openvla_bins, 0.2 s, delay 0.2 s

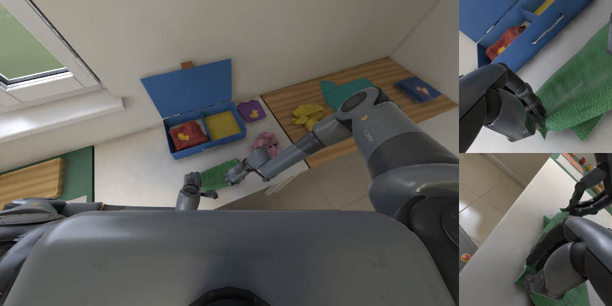R 27 145 774, -4 46 89, -95 27 -18, 13, tips 16 31 124, 25 61 125, 6 60 125, -14 61 121. L -148 153 729, -1 46 89, 25 86 -44, 0, tips 17 -41 123, 24 -53 124, 6 -53 125, -13 -47 121. Base. Head 0 63. Camera 775, 0 -45 -89

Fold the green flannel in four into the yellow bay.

126 128 128 128 128 128 1 129 130 128 128 126 128 128 126 128 128 126 128 128 128 128 128 128 128 0 128 128 128 128 128 128 128 128 128 128 128 128 128 128 128 128 128
